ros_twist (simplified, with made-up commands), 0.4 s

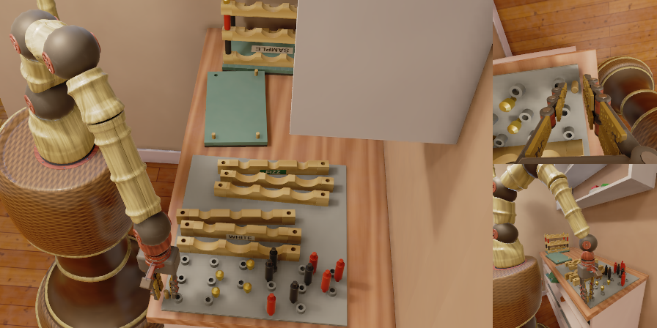R 402 -321 45, 1 0 -100, -100 -1 -1, 28. Base. Camera 780 -1079 1484, -14 64 -76, 98 21 -1

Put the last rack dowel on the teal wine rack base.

twist: {linear: {x: 0.000, y: 0.000, z: 0.000}, angular: {x: 0.00, y: 0.00, z: 0.00}}
gripper: {position: 0.000}
cmd_vel: {linear: {x: 0.000, y: 0.000}, angular: {z: 0.000}}
